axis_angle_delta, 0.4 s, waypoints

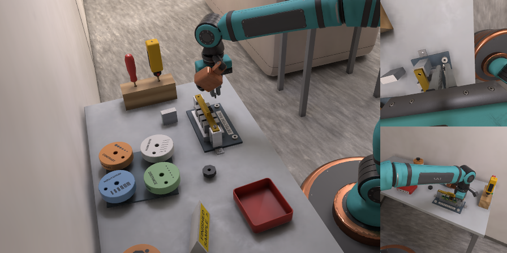R 389 -463 914, 0 0 -100, -94 33 1, 9. Camera 1033 424 1672, -40 -66 -63, -81 57 -9

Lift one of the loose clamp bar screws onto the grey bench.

position: -0.2 0.1 -3.9; rotation: 0.18 0.97 -0.15 0.1; gripper: 0.1
